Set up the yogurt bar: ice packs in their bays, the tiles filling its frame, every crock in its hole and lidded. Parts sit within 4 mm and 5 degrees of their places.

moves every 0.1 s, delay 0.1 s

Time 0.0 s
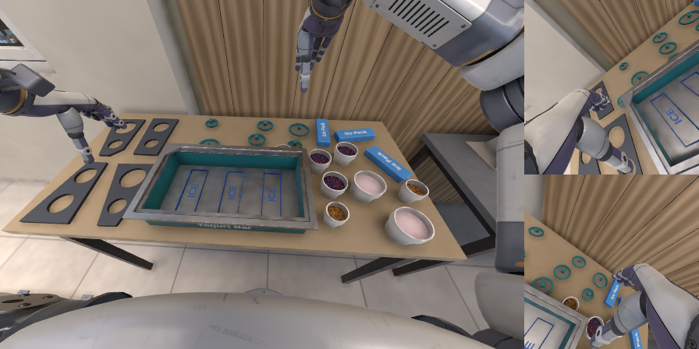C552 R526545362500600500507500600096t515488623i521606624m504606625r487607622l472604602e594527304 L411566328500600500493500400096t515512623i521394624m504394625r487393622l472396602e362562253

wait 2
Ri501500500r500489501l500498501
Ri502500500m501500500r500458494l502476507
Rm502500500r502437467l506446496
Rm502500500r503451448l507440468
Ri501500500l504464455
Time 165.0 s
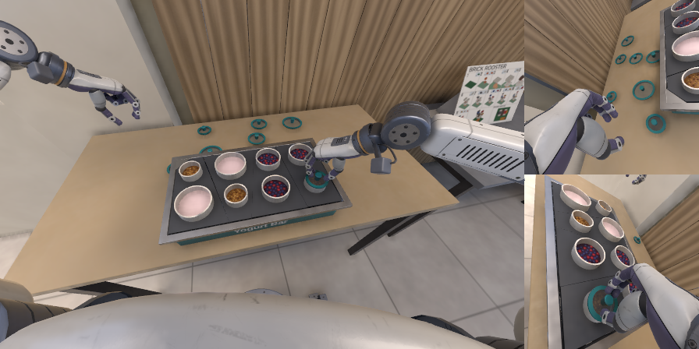C552 R542595327498600501412498548029t515525624i523569625m506569625r490540565l478539558e633548270 L401578365500600499432500427033t515478624i523430626m506429625r490460566l478461560e366552272

R509484505500503500500l500500501 L517549498501498500500
R521485513500508500500l500500501 L519554498500498500500
R533484520500512500500 L519554499500497500500
R540482525500515500500 L518552499500497500500
R544482527500516500500 L518552498500498500500e501509501
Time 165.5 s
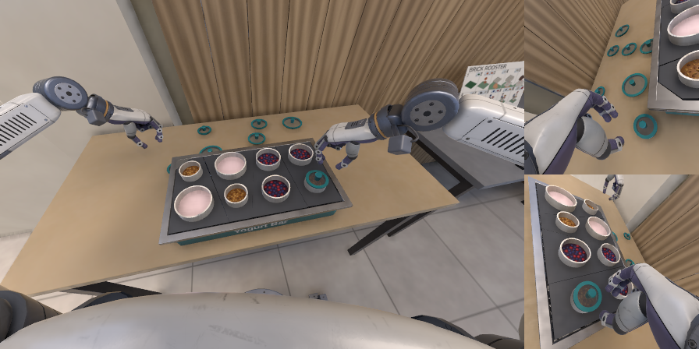C552 R552586333498600501419498559033t515523624i523571625m506571625r490540566l479539559e635546265 L409603364499600500436499424033t515478624i523430626m506429625r490460566l478461560e366558270

R545483527499516499500 L514541498501498500500e501505502
R546484528499516499500 L510530499
R545484527500516499500 L505515500
R542486526500516499500e501493496
R534488521500513499500
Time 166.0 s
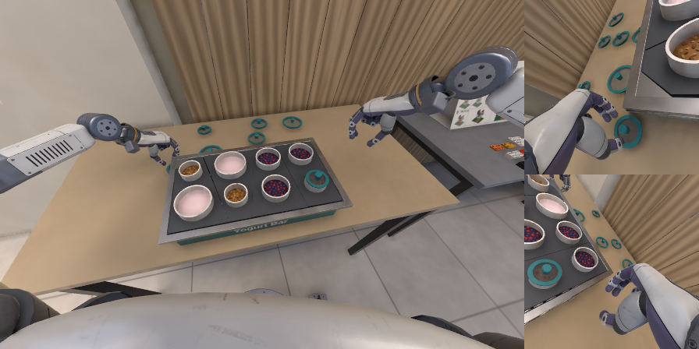C552 R576577347499600500439499579033t515523624i523571625m506571625r490540566l479539559e636544261 L415619363499600501437500422033t515478624i523430626m506429625r490460566l478461560e366560271

R524491515500509500500
R512496507
hold
R500500500
hold
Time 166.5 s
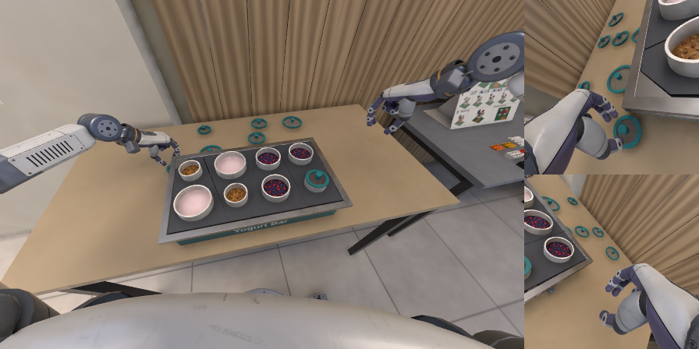C552 R584574352499600500448499585033t515523624i523571625m506571625r490540566l479539559e636543261 L415618363499600501437500422033t515478624i523430626m506429625r490460566l478461560e366560271

L500502500
L501509499
L501518499499499500500t500493500i500507500m500506500
L501520499t500497500i500503500m500502500
L500516500t501491499i500504499m500504499r500500499l501500499
L500509500t500496500i500506500m500505500r500499500l501500500
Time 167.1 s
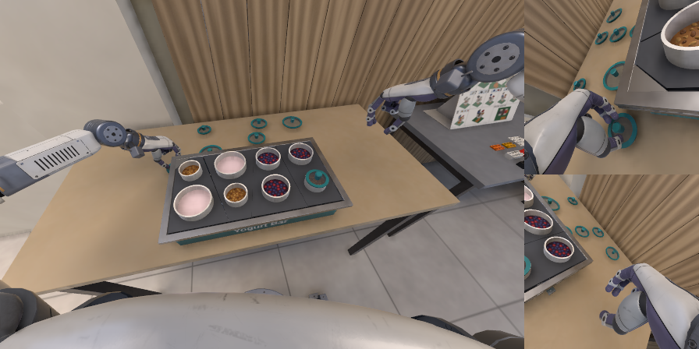C552 R584574352499600500448499585033t515523624i523571625m506571625r490540566l479539559e636543261 L415625363500600500438499422026t515473624i523434626m506432625r490460566l478461560e367562272

Li500505500r500500501
Lt499498500i500505500m500504500r500500501
Lt500497500i500503500m500504500
Lt500496500
Lt501495499i500503499m500502499r500500499l500500499
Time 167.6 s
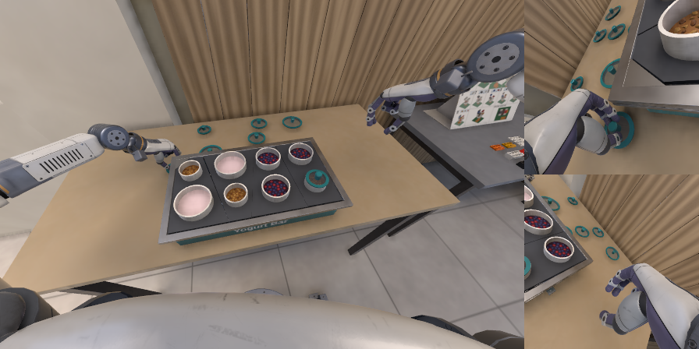C552 R584574352499600500448499585033t515523624i523571625m506571625r490540566l479539559e636543262 L415626363499600500438499422014t515468624i524440626m506439625r490460567l479461560e367562272

L500498500t501490497i499505498m500504498r500500497l500500497
L500487500t501488495i499506497m500505497
L500473500t501489496r500500497l501500497
L500459500t501488497i499508498m500507498r500500497
L500450500t501488497r500500497l501499498
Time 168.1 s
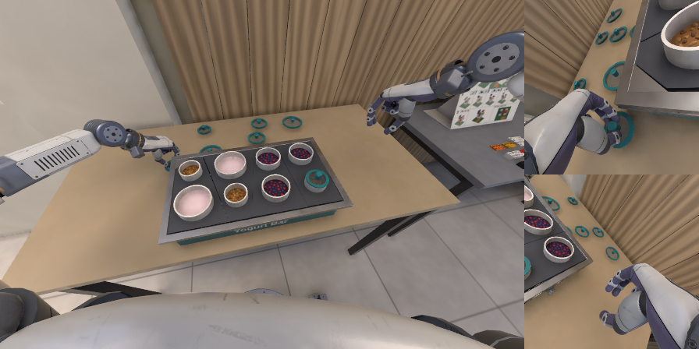C552 R584574352499600500448499585033t515523624i523571625m506571625r490540566l479539559e636543261 L415619363499600500438499422011t515466623i524441625m506440624r490460563l479461556e366560271

L501445500t501487496r500500497l500500498
L502445499e499487500
L506450495500501500500t501487496r500500497l500500498e500487502
L513457490500503500500t501489497i498506498l500499498e500490501
L522470483499504500500m499505497r500499498l500499498e499493499
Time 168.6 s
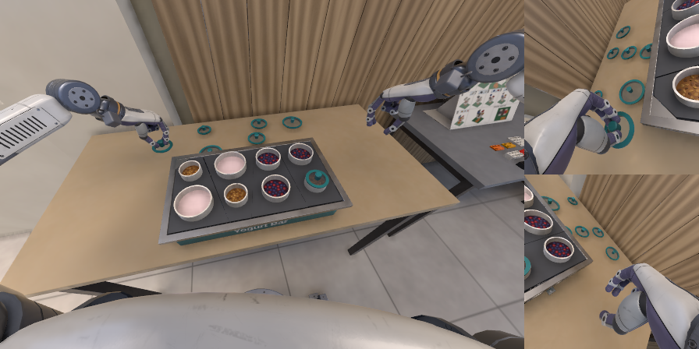C552 R584574352499600500448499585033t515523624i523571625m506571625r490540566l479539559e636543261 L417593362499600500437500422011t515466624i524442625m507440625r491460559l479460553e366554271

L529481476499505500500
L536495470499506500500t501490497r499499499l500499499
L539504468500506500500t501488496m500505498r499499499
L540512467500507500500t501486496i499507498m500506498l500499499
L539515469500506500500t501486495i499508497r500498499
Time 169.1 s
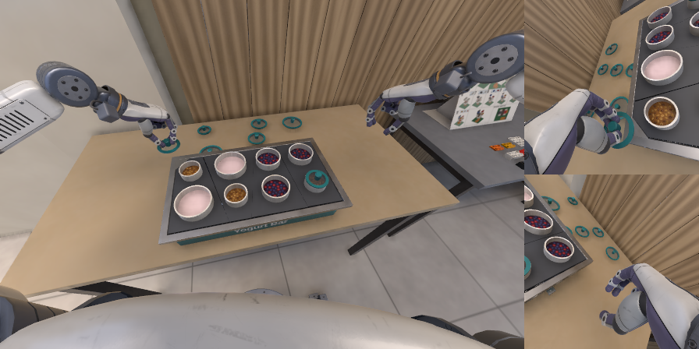C552 R584574352499600500448499585033t515523624i523571625m506571625r490540566l479539559e636543262 L433588348499600500430499429011t515467624i524441625m506441625r490459557l478459551e365553269

L531513475499505499500
L521509483499504499500t501487496
L510505491
L504502497
hold
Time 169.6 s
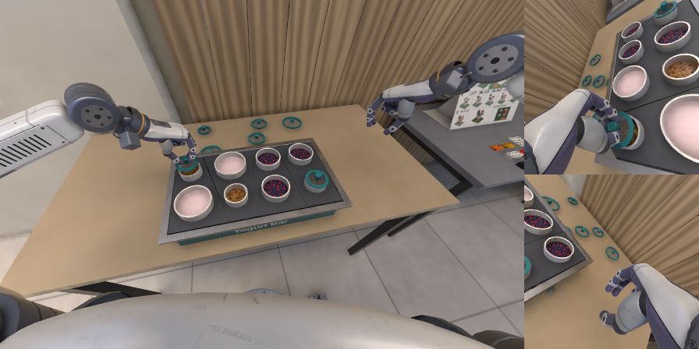C552 R584575352499600500448499585033t515523624i523571625m506571625r490540566l479539559e636543261 L445593338499600499425499434010t515466624i524442625m506441625r490457556l478458551e365554269

hold
L500504500
L499508499
L499511499
L499510500t501490497i499505498m500505498
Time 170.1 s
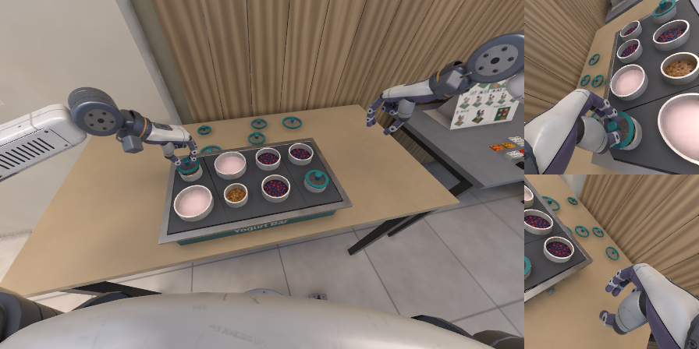C552 R584574352499600500448499585033t515523624i523571625m506571625r490540566l479539559e636543261 L445596338500600499425499434010t515466624i524442625m506441625r490457556l478458551e365555269

L500508500t500497499i500502499m500502499
L500506500t500501500i500499500m500499500
Lt500503500i500497500m500497500
Lt500504500i500495500m500495500
Lt500506500i500492500m500493500r500502504l500501504
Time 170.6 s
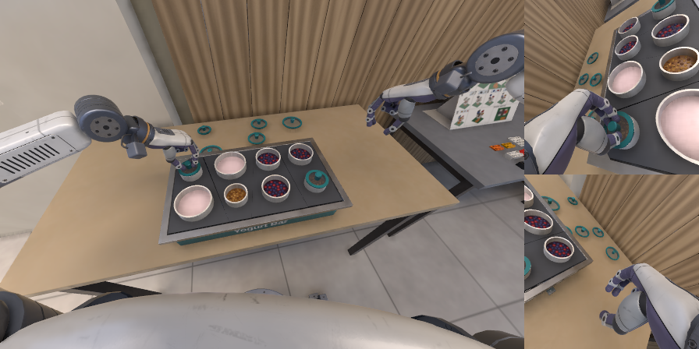C552 R584574352499600500448499585033t515523624i523571625m506571625r490540566l479539559e636543261 L445598338500600499425499434017t514470624i524439625m506437625r490457556l478458551e365555269

Lt500503500i499494500m500496500r500501503l500501503
Lr500502507l501502506
Ll500501503
L500498500t501503500i500498500m500497500r500500504l500500503
L500489500r500500502l500500502
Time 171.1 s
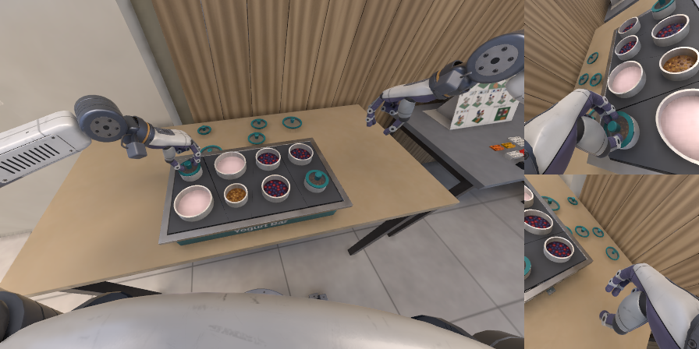C552 R584574352499600500448499585033t515523624i523571625m506571625r490540566l479539559e636543261 L445598338500600499425499434025t514473624i523433625m506433625r490460563l478460557e365555269

L500479500t500504500i500497500m500497500r500500502
L500476503m500498500
L501482509500499500500l501500501
L501493521501498500500
L501503533500496500500e510499523
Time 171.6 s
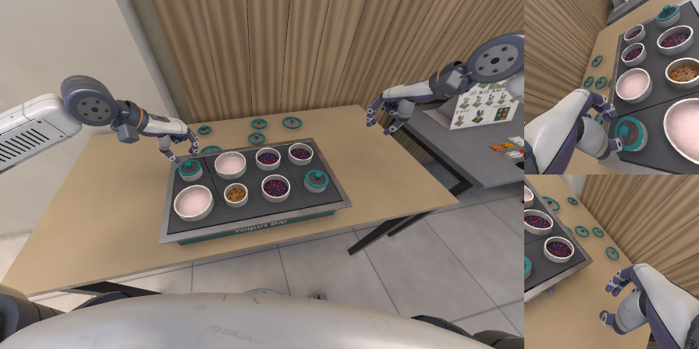C552 R584574352499600500448499585033t515523624i523571625m506571625r490540566l479539559e636543262 L445589342500600500426500433033t515477624i524430625m506429625r490460566l479461559e367554272

L501512543500495500500e512503526
L501518547501495500500e515506528
L502523548501495500500
L501525547501495500500
L501527547501495500500
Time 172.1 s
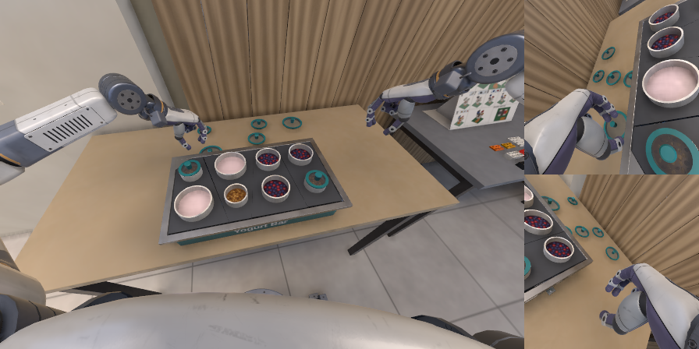C552 R584575352499600500448499585033t515523624i523571625m506571625r490540566l479539559e636543261 L446599365500600500432500426033t515477624i524430625m506429625r490460566l479461559e375558287

L501529544501495500500
L501534539501495500500
L501538531
L500533519501498500500
L500526508e505507504
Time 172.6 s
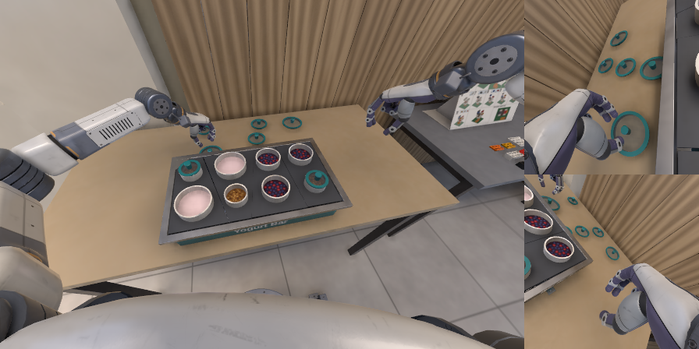C552 R584575352499600500448500585033t515523624i523571625m506571625r490540566l479539559e636543261 L447615382500600500437500422033t515477624i524430625m506429625r490460566l479461559e384565297

L500514502
L500505500
L500500500
hold
L500502500
L500510500
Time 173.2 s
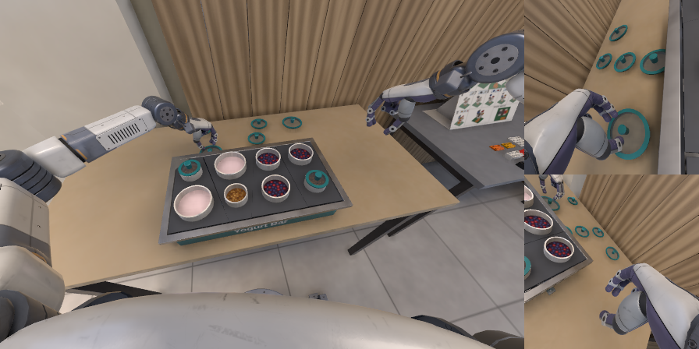C552 R584574352499600500448499585033t515523624i523571625m506571625r490540566l479539559e636543261 L446619383500600501437501422033t515477624i524430625m506429625r490460566l479461559e384566297

L500519499499500500500t500495500i500505500m500505500
L500521499t500489500i500511500m500512500
L500517500t500489500i500511500
L500509500t501496499i500501499m500502499
L500503500t501490497i499504499m500503498r500500498l500500498
